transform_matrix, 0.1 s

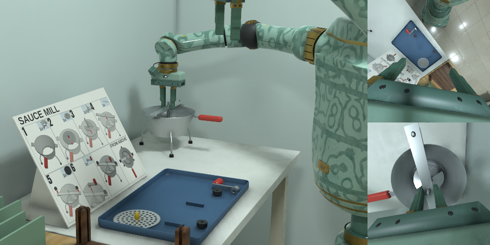R 421 -648 155, 0 0 -100, 82 -58 -1, 24. L 410 -35 472, 0 0 -100, 0 100 0, 110. Base. Camera 841 1307 612, -23 -94 -25, -97 23 1
right matrix: 0.577 0.817 -0.003 0.421 0.817 -0.577 0.004 -0.648 0.002 -0.005 -1.000 0.155; gripper: 0.024
left matrix: -1.000 0.000 0.000 0.410 0.000 1.000 0.000 -0.035 0.000 0.000 -1.000 0.472; gripper: 0.110
base: 0.000 0.000 0.000

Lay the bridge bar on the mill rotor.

right matrix: 0.577 0.817 -0.002 0.421 0.817 -0.577 0.004 -0.648 0.002 -0.004 -1.000 0.152; gripper: 0.000
